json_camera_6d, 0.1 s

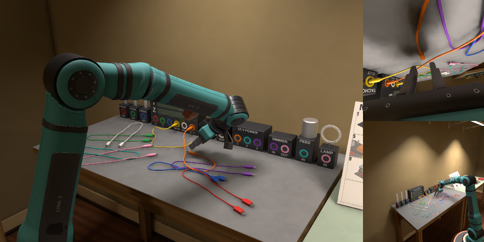R 52 87 1272, -56 54 63, -58 29 -76, 29. Camera 561, -3 -94 -34
{"arm": {"position": [0.052, 0.087, 1.272], "rotation": [0.595, 0.790, -0.152, -0.581, 0.291, -0.760], "gripper": 0.029}}

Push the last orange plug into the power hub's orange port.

{"arm": {"position": [0.046, 0.110, 1.285], "rotation": [0.595, 0.789, -0.152, -0.581, 0.292, -0.759], "gripper": 0.029}}
